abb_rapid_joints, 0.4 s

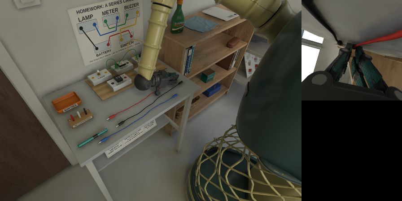R joints 117 1 28 110 -53 -94 7, 522 -188 30, -44 -82 -37, 88 -47 -1, 11. Torso joints 522. Base. Camera 344 580 647, 27 -64 -72, -92 -38 0
MoveAbsJ [117.2,1.3,27.6,110.1,-52.9,-94.1,7.3], vmax, fine, tool0;
g_MoveTo 10.8;
Set_torso [521.9];
Set_base [0.0,0.0,0.0];

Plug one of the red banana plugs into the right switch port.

MoveAbsJ [118.1,2.0,27.9,110.5,-52.6,-93.8,6.9], vmax, fine, tool0;
g_MoveTo 0.0;
